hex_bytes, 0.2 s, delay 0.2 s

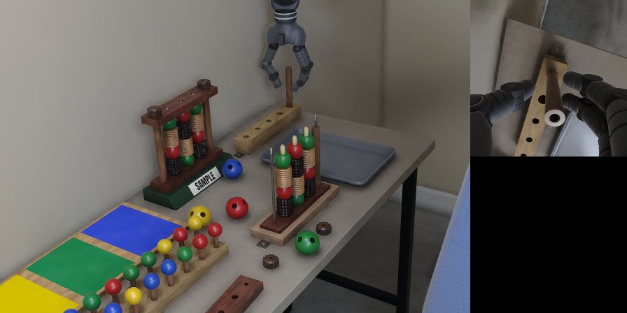R 99 724 1838, -1 100 0, 93 1 -36, 34, tips 0 -29 176, 15 27 178, -15 28 178. Base. Camera 840, -3 46 89, 100 7 0

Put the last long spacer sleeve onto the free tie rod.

8077FA822800800800C77800800800800800800800800800800800800
